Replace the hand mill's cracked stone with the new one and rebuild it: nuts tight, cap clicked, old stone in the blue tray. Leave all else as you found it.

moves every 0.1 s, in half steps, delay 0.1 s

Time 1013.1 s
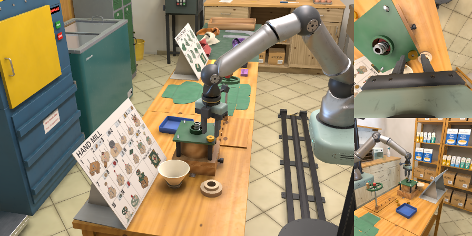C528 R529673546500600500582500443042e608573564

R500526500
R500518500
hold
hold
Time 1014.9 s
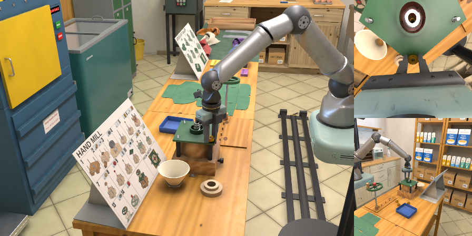C528 R529678546500600500573500569027e603574573

R500500500500384498500e486506539
R500500500500386498500
R500500500500386498500
R500500500500384498500
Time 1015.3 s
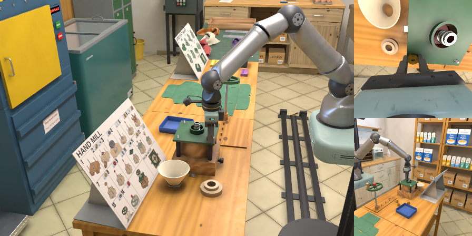C528 R529678546500600500493500600027e600575581

R500500500500384498500
R500500500500384500500
R500500500500386500500
R500500500500386500500
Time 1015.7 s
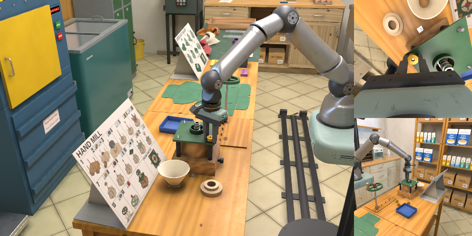C528 R529678546500600500418500558027e598576588

R500500500500384500500
R500500500500384500500
R500500500500384500500
R500500500500384500500e482522536
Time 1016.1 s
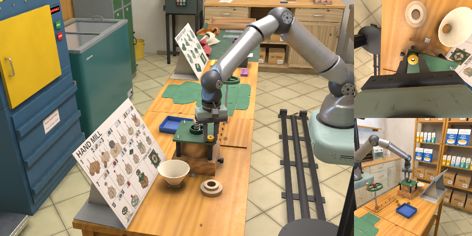C528 R529677546500600500404500473027e595579595

R500500500500386500500
R500500500500386500500
R500500500500384500500
R500500500500392500500
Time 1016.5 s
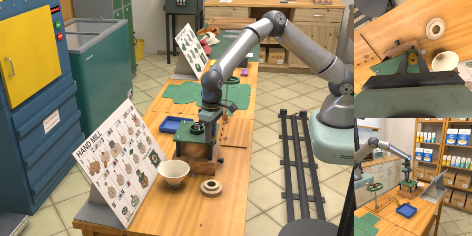C528 R529677546500600500460500408027e592584602

R500500500500434500500
R500500500500478500500
hold
hold
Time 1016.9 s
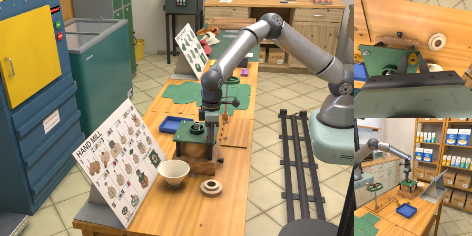C528 R529677546499600500499500400027e590587606

R500500500500500500515
hold
hold
hold
R500500500500526500500
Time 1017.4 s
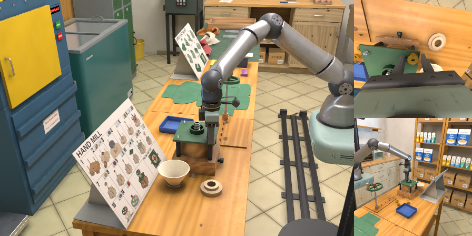C528 R529677546499600500499500400042e590587606

R500500500500574500500
R500500498500606500500
R500500498500616500500
R500500500500618500500e511484473
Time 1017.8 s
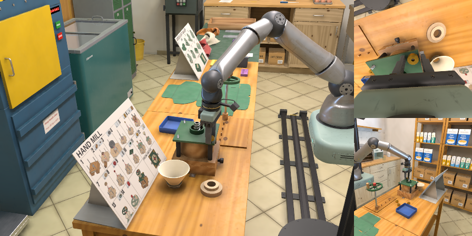C528 R529677546499600500453500412042e592583602

R500500500500618500500
R500500502500618500500
R500498500500616500500
R500500500500616500500
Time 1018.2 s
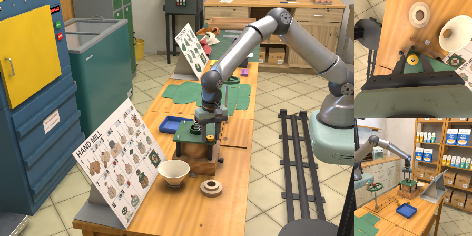C528 R529678546500600500402500482042e595580595

R498500500500616500500
R500500498500616500500
R500500500500618500500
R500500500500618500500
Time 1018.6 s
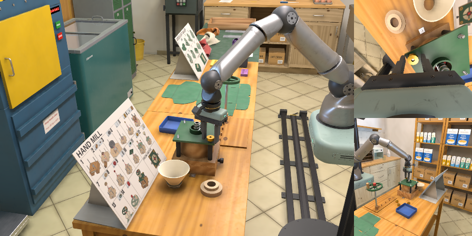C528 R529678546500600500424500565042e598577588

R500500500500616500500
R500500500500616500500
R500500500500616500500
R500500500500618500500
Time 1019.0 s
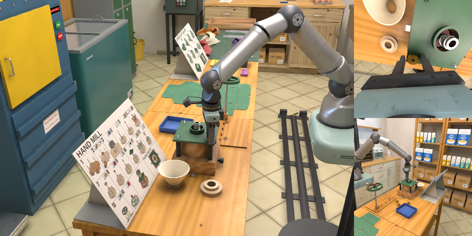C528 R529678546500600500504500600042e600575580

R500500500500618500500
R500500500500616500500
R500500500500616500500
R500500500500604500500e508498479
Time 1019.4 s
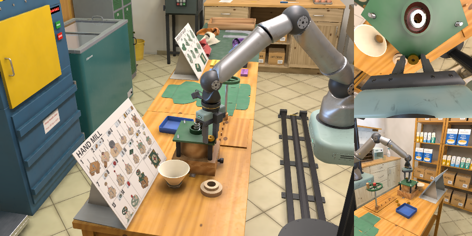C528 R529678546500600500581500559042e603574573

R500500500500580500500
R500500500500550500460
R500500500500520500460
R500500500500504500464
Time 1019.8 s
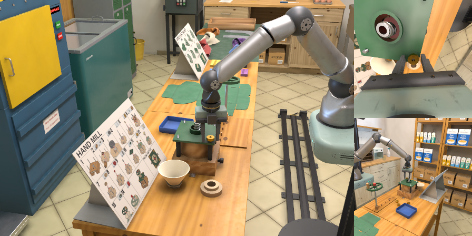C528 R529678546500600500600500501036e604574569

hold
R500500500500474500500
R500500500500428500500
R500500500500398500500
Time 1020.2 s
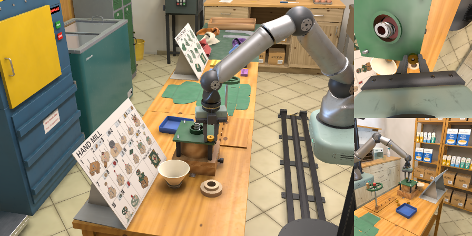C528 R529677546500600500600500507027e604574569

R500500500500390500500
R498500500500388500500
R498500500500388500500
R498500500500388500500
